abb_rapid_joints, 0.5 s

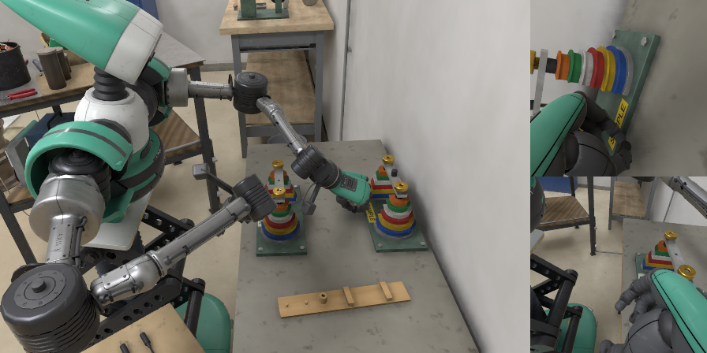R joints 89 82 -78 128 132 -72 -26, 302 -161 952, -48 14 -86, 26 97 1, 25, tips 15 19 124, 15 74 126, 7 44 74, -10 40 66, -21 39 59. L joints 93 12 -95 81 37 -82 49, 613 5 845, 15 48 -87, -95 30 0, 1, tips 15 -35 123, 16 -59 125, 7 -44 63, -10 -41 57, -22 -42 51. Torso joints 198. Base. Camera 423 -850 1531, -3 83 -56, 100 1 -5
T_ROB_R: MoveAbsJ [88.7,82.0,-77.6,128.0,132.0,-71.6,-25.6], vmax, fine, tool0;
T_ROB_R: g_MoveTo 24.9;
T_ROB_R: Set_thumb [14.8,19.2,124.1];
T_ROB_R: Set_index [15.3,74.2,125.6];
T_ROB_R: Set_middle [6.7,43.8,73.9];
T_ROB_R: Set_ring [-9.5,40.1,66.5];
T_ROB_R: Set_little [-20.9,39.2,59.3];
T_ROB_L: MoveAbsJ [92.8,11.8,-95.2,81.2,37.1,-81.8,49.0], vmax, fine, tool0;
T_ROB_L: g_MoveTo 1.0;
T_ROB_L: Set_thumb [15.0,-35.4,123.1];
T_ROB_L: Set_index [15.8,-58.6,124.7];
T_ROB_L: Set_middle [6.7,-44.4,62.8];
T_ROB_L: Set_ring [-10.3,-41.5,56.8];
T_ROB_L: Set_little [-21.8,-41.6,51.4];
Set_torso [197.8];
Set_base [0.0,0.0,0.0];

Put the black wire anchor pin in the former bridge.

T_ROB_R: MoveAbsJ [88.7,82.0,-77.6,128.0,132.0,-71.6,-25.7], vmax, fine, tool0;
T_ROB_R: g_MoveTo 24.7;
T_ROB_R: Set_thumb [14.8,18.7,124.0];
T_ROB_R: Set_index [15.2,74.0,125.6];
T_ROB_R: Set_middle [6.7,43.9,74.0];
T_ROB_R: Set_ring [-9.6,40.2,66.6];
T_ROB_R: Set_little [-20.7,39.1,59.3];
T_ROB_L: MoveAbsJ [93.3,12.0,-94.6,81.5,37.6,-82.4,48.4], vmax, fine, tool0;
T_ROB_L: g_MoveTo 0.0;
T_ROB_L: Set_thumb [17.0,-46.5,120.1];
T_ROB_L: Set_index [17.6,-48.5,121.1];
T_ROB_L: Set_middle [6.7,-44.5,62.6];
T_ROB_L: Set_ring [-10.6,-41.7,56.7];
T_ROB_L: Set_little [-21.3,-41.3,51.4];
Set_base [0.0,0.1,0.0];
